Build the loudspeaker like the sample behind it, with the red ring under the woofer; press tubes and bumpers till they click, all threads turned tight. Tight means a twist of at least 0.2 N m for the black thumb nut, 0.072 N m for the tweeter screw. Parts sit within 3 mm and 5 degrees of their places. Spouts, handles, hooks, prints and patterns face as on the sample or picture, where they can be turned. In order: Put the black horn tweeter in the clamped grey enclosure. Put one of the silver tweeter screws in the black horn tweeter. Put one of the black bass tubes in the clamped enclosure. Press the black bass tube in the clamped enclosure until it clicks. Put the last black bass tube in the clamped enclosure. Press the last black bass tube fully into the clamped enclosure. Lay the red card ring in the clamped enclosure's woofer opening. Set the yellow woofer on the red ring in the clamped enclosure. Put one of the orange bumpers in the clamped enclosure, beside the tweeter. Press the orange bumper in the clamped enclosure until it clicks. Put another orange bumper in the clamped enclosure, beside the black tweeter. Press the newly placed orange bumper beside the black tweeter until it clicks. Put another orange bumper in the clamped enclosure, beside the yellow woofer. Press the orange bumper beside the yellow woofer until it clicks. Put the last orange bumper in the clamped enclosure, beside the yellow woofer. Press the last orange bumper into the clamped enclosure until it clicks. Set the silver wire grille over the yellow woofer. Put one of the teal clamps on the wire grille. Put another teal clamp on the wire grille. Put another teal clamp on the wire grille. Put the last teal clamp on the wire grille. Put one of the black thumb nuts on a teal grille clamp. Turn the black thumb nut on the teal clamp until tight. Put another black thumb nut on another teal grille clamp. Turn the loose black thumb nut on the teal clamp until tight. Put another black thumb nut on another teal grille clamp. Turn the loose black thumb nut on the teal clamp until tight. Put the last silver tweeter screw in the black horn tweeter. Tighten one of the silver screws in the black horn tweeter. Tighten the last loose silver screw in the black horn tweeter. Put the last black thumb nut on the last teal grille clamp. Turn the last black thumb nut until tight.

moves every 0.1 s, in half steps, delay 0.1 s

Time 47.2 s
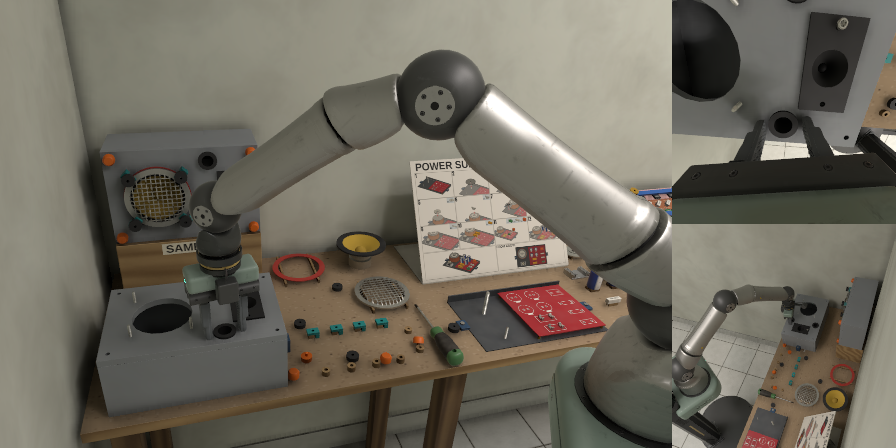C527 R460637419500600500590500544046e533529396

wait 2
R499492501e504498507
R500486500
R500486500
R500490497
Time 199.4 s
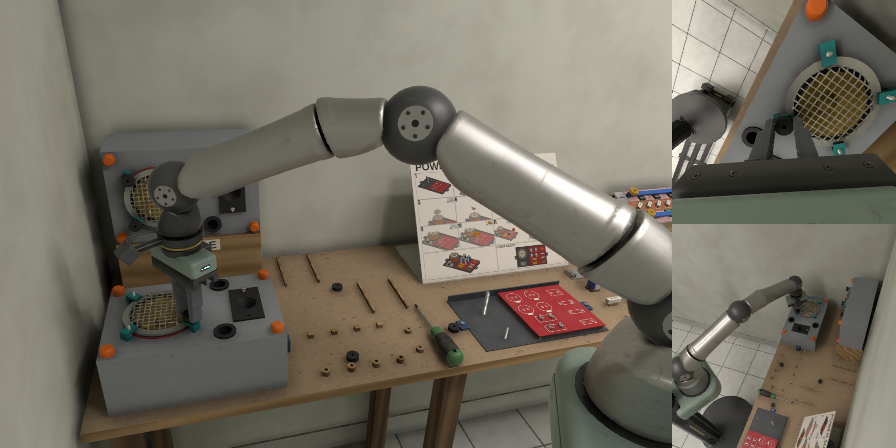C527 R445630421500600500435500576023e529541408

R501502501500604500500
R501502501500604500500
R501502501501604499500
R501502501501604499500
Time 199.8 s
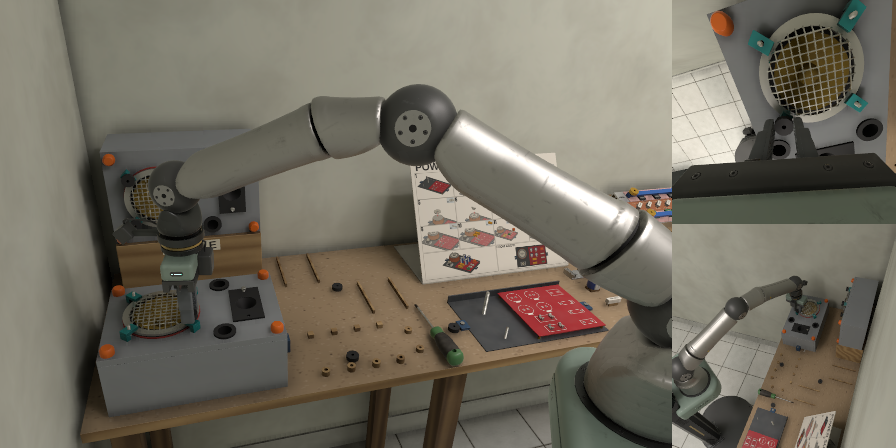C527 R445630421499600500499500600023e528540404

R501500501500604500500
R501500501500604500500
R500500500500604500500
R500500500500604500500
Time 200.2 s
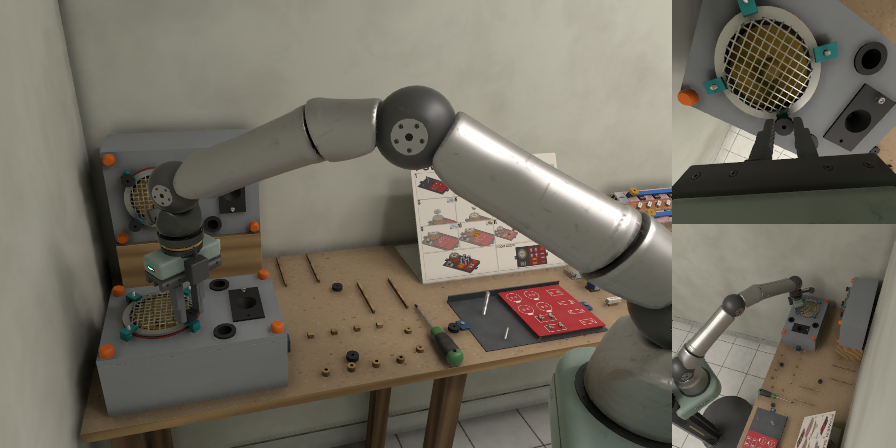C527 R445630422500600500578500563023e526540398

R500500500500602500500
R500500500500602500500
R500500500500602500500
R500500500500602500500e495502486
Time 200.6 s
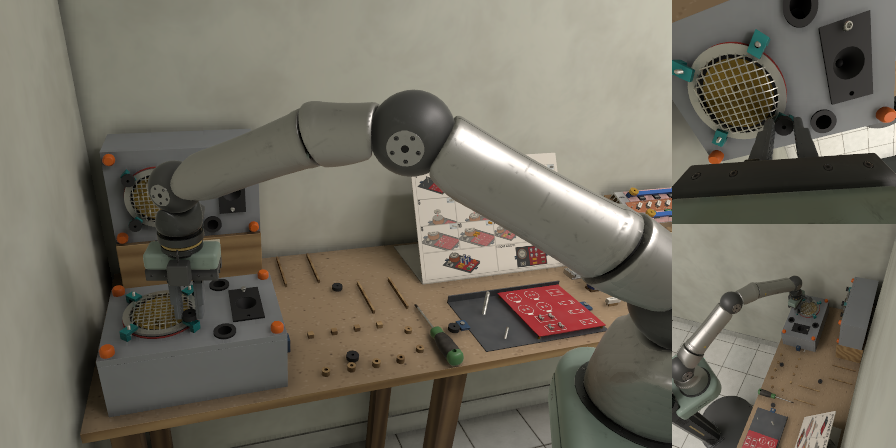C527 R445630422500600500600500498023e525540394

R500500500500604500500
R500500500500602500500
R500500500500602500500
R500500500500602500500
